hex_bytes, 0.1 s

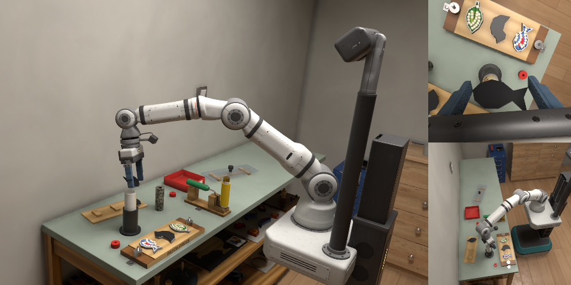R -235 553 1266, 18 97 -16, -16 -13 -98, 87. Base. Camera 1564, 2 29 96, 100 -8 0

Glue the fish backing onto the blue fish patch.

85189986393B8A965A3B0800800800
